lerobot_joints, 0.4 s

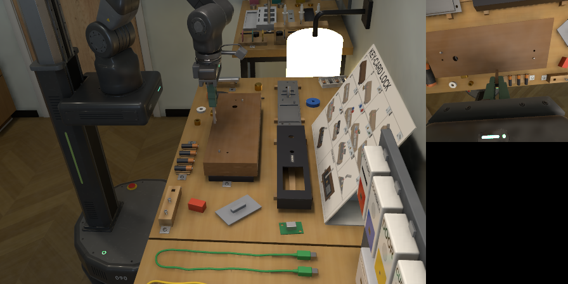R joints 25 32 100 0 48 -25, 414 -241 154, 0 0 -100, -1 -100 0, 7. Torso joints 486. Camera 584 -1263 721, -14 81 -56, 99 12 -8
{"j1.pos": 25.4, "j2.pos": 32.4, "j3.pos": 99.7, "j4.pos": -0.2, "j5.pos": 47.8, "j6.pos": -24.8, "grip.pos": 6, "t1.pos": 486.0}

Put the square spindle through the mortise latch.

{"j1.pos": 10.3, "j2.pos": 31.5, "j3.pos": 101.9, "j4.pos": -0.2, "j5.pos": 46.5, "j6.pos": -10.2, "grip.pos": 0, "t1.pos": 486.0}
